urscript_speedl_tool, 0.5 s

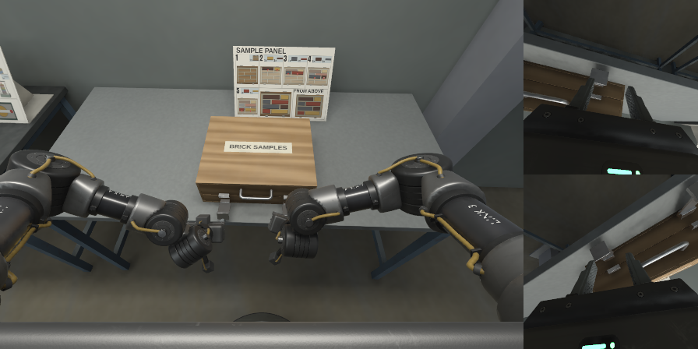R 72 698 332, -5 77 63, -94 -25 22, 53. L -157 711 324, 2 77 63, -100 2 0, 56. Base. Head 0 54. Camera 782, 0 81 58, 100 0 0

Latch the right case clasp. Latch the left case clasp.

speedl(in_tool([0.021, -0.030, 0.025, 0.11, -0.07, -0.49]), a=5) # right
rq_move(125) # right
speedl(in_tool([-0.001, -0.037, 0.029, 0.00, -0.05, 0.06]), a=5) # left
rq_move(124) # left
set_base([0.000, 0.000, 0.000])
set_head([0.00, 0.00])
